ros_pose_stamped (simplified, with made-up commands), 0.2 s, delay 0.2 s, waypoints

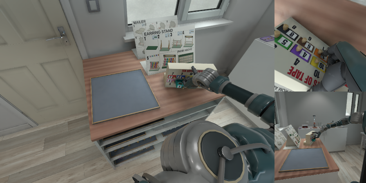R 218 -714 931, 60 -78 -16, -9 13 -99, 63, tips 15 -7 124, 15 99 126, 6 43 74, -10 40 66, -21 39 59. Base. Head -50 48. Camera 99 -64 1422, 43 -51 -74, -77 -64 0
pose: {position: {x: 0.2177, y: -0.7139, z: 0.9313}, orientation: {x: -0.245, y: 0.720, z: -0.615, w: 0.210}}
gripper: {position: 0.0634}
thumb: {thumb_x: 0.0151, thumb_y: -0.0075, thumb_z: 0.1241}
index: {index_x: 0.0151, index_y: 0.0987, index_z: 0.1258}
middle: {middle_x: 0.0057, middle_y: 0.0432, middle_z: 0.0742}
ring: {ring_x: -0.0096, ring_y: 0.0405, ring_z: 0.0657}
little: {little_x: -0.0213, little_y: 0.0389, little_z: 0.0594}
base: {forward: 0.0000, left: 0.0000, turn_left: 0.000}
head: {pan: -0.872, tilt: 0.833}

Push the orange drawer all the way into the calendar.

pose: {position: {x: 0.2149, y: -0.7137, z: 0.9433}, orientation: {x: -0.247, y: 0.738, z: -0.595, w: 0.201}}
gripper: {position: 0.0501}
thumb: {thumb_x: 0.0142, thumb_y: 0.0055, thumb_z: 0.1273}
index: {index_x: 0.0157, index_y: 0.1025, index_z: 0.1244}
middle: {middle_x: 0.0057, middle_y: 0.0432, middle_z: 0.0736}
little: {little_x: -0.0215, little_y: 0.0390, little_z: 0.0599}
base: {forward: 0.0002, left: -0.0002, turn_left: 0.001}
head: {pan: -0.865, tilt: 0.834}
